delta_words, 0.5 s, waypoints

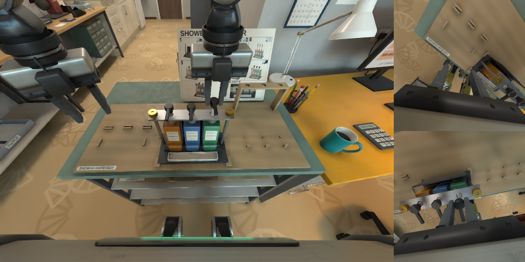R 44 216 270, 0 100 -1, 100 0 3, 23. L -244 215 223, 0 100 0, 87 0 48, 50. Base. Head 0 52. Camera 436, 0 79 62, 100 0 0

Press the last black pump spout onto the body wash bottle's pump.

R down 4 tipaway 1 close 11 L right 0 B500500500 E501500
